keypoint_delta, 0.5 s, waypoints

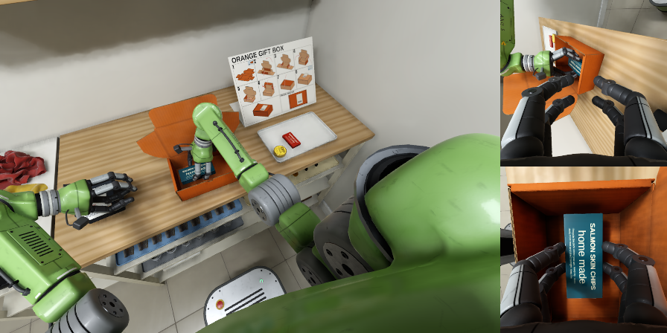R -201 634 408, -31 94 -14, -40 0 92, 51, tips 18 -33 147, 18 34 146, -18 34 146, -18 -33 146. L -358 521 265, 64 59 50, -46 81 -36, 28, tips 18 22 147, 18 -22 146, -18 -22 147, -18 22 147. Base. Head -26 56. Camera 1563, 0 83 56, 100 0 0

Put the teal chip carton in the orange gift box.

R500526499494501514506501487t500516496i500479495m500480495r500519496 L500500500498504498502496501t500500500i500500501m500500500r500500501 B500500500
